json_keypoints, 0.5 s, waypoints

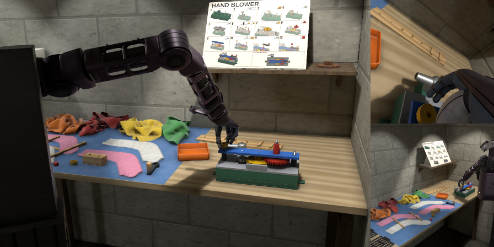R 165 -681 118, 0 0 -100, 49 -87 0, 41, tips 13 13 104, 20 66 105, 5 66 105, -8 34 55, -17 33 50. Base. Camera -992 -178 579, 91 -29 -29, -31 -95 -4
{"arm": {"points": [164.7, -681.8, 238.4, 149.6, -654.9, 118.5, 179.5, -707.7, 118.2], "thumb": [13.0, 12.8, 104.2], "index": [20.2, 65.9, 105.2], "middle": [5.5, 66.2, 105.0], "ring": [-7.9, 34.1, 55.3], "little": [-17.5, 32.7, 50.2]}, "base": [0.0, 0.0, 0.000]}

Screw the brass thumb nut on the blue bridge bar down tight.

{"arm": {"points": [185.5, -695.0, 238.3, 172.5, -671.8, 118.4, 198.2, -717.2, 118.2], "thumb": [12.7, 15.2, 104.3], "index": [20.2, 66.1, 105.1], "middle": [5.4, 66.3, 105.2], "ring": [-8.0, 34.2, 55.3], "little": [-17.3, 32.6, 50.2]}, "base": [0.0, 0.2, 0.000]}
